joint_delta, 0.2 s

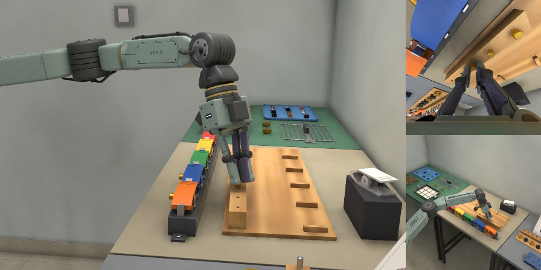R joints 2 98 89 53 -100 -75 11, 848 -402 68, 14 -33 -93, 91 41 0, 11. Torso joints 609. Base. Camera 584 -1163 350, 24 94 -25, 97 -24 1

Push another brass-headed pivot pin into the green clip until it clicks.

R502511500494491493502489
